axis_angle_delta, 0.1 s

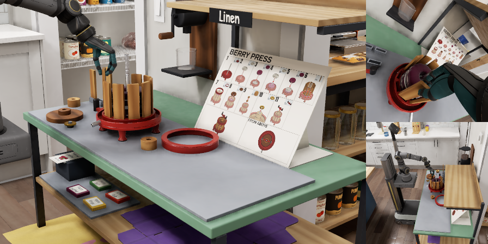R 435 -86 206, -3 3 -100, 82 -57 -4, 7, tips 13 28 105, 18 47 106, 3 49 105. Base. Camera -362 -1557 558, 57 76 -30, 80 -60 0

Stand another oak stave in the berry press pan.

position: -0.4 -0.8 0.0; rotation: -0.18 0.24 -0.95 1.2; gripper: 0.0; thumb: 0.0 0.5 -0.1; index: 0.0 -0.3 -0.1; middle: 0.0 -0.1 -0.1
base: 0.0 0.0 0.0
